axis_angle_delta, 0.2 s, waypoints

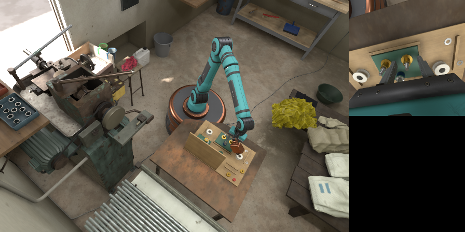R 433 445 852, 0 0 -100, 1 100 0, 54. Base. Camera 1303 383 2077, -52 -25 -82, -58 80 13

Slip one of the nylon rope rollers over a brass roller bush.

position: 0.1 0.1 2.1; rotation: -0.02 0.02 -1.00 2.5
